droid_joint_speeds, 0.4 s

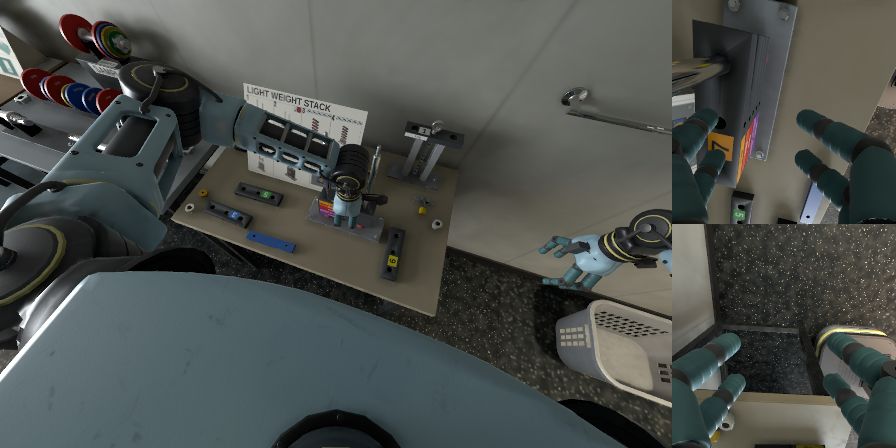R joints 37 72 -51 91 -104 79 11, 444 -440 162, 0 0 -100, -100 -7 0, 64, tips 19 -40 131, 19 40 131, -19 40 131, -19 -41 131. L joints 85 34 -110 111 -108 71 -87, 407 98 158, 8 3 -100, -98 -20 -8, 58, tips 18 17 131, 19 -58 131, -19 -57 131, -19 17 131. Torso joints 774. Base. Camera 112 20 713, 42 15 -90, 34 -94 0

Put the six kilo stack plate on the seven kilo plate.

[0.00, 0.00, 0.00, 0.00, 0.00, 0.00, 0.00, 0.43, 0.000, 0.000, 0.000, 0.000, 0.000, 0.000, 0.000, 0.000, 0.000, 0.000, 0.000, 0.000, -0.28, -0.34, -0.01, 0.15, -0.30, 0.18, 1.24, 0.48, 0.000, 0.000, 0.000, 0.000, 0.000, 0.000, 0.000, 0.000, 0.000, 0.000, 0.000, 0.000, 0.000, 0.000, 0.000, 0.000]
